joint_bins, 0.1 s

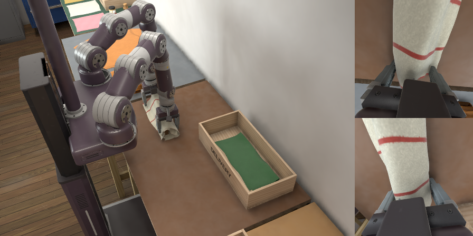R joints -44 64 10 99 15 9 -57, 321 73 822, -5 1 -100, 100 -7 -5, 79. L joints 24 60 17 113 0 -9 -118, 327 308 816, 0 0 -100, -100 7 0, 86. Torso joints 807. Base. Camera -11 -1060 1923, 24 71 -66, 93 -37 -6

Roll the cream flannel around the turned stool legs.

128 128 128 128 129 128 127 206 128 128 128 128 128 128 128 234 128 128 128 128
